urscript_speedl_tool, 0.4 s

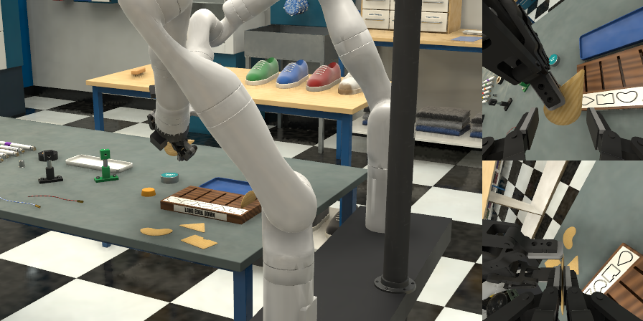R -157 478 1852, -23 74 -64, -11 63 77, 3. L -167 494 1812, -10 62 78, 72 58 -38, 58. Camera 672, 0 28 96, 100 1 0

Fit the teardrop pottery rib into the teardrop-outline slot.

speedl(in_tool([-0.012, 0.072, 0.002, -0.03, 0.03, -0.31]), a=5) # right
rq_move(255) # right
speedl(in_tool([-0.015, 0.000, -0.088, -0.06, -0.05, 0.01]), a=5) # left
rq_move(1) # left
